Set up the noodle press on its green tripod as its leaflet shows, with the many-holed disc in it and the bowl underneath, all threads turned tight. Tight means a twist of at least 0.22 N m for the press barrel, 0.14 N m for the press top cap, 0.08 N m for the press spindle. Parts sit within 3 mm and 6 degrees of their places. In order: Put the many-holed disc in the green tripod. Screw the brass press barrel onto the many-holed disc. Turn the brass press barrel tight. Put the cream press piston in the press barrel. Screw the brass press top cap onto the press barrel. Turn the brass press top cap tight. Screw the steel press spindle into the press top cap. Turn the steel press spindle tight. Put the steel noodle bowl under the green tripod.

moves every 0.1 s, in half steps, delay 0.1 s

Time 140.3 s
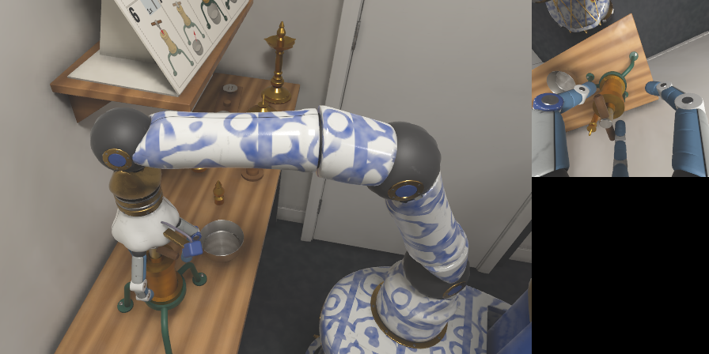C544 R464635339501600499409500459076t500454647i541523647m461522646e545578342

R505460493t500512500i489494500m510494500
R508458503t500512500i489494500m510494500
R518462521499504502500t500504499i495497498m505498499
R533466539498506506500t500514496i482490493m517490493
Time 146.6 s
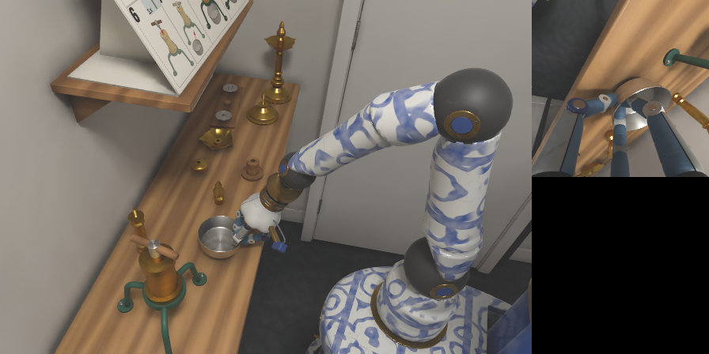C544 R495683391456590504410456507001t500486646i505502646m493503646e570568359

Rm511495493
hold
hold
R503478492501500498500i488495493m511495494
R509458482499502496500
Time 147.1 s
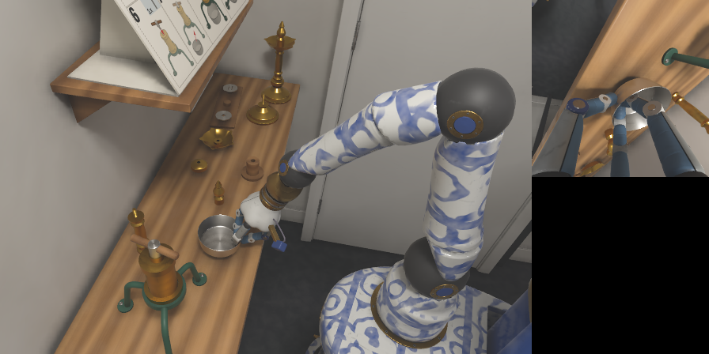C544 R495683391456590504410456507001t500486646i505502646m494503646e570568359

R519454458498506493500
R526458435499508491500
R529468415500510489500
R526482403499510491500
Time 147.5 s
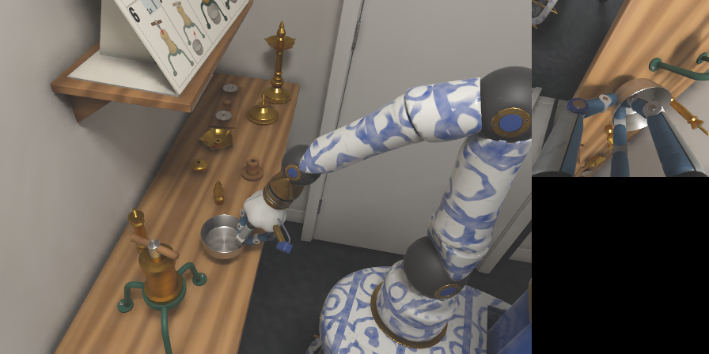C544 R498674382461592504409461511001t500487646i505502646m493503646e584566358

R516496397500506494500
R505510393499504496500
R484528398497504501500
R467542409498502506500
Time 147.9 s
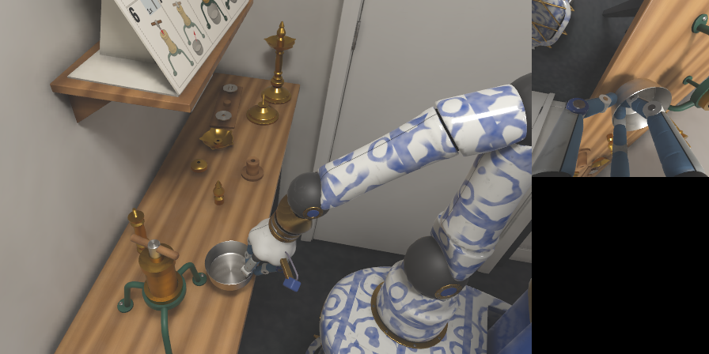C544 R502672361466594507408465515001t500487646i505502646m493503646e590566356

R457546425499500508500
R452542438498500510500
R456528463497500508500
R465514485499500504500
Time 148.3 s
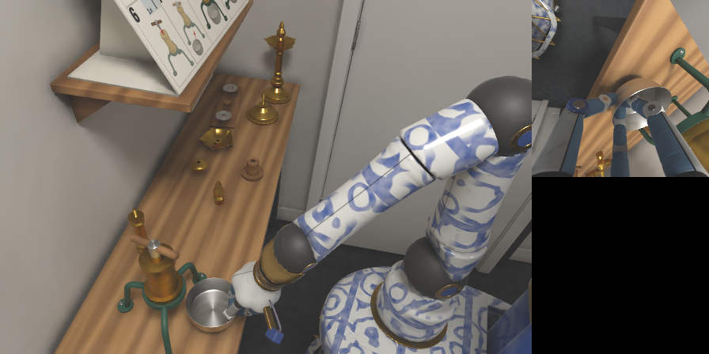C544 R493681345461592508410460516001t500487646i505502646m493503646e575567352

R480504497
R494502500
hold
R499500502499500502500
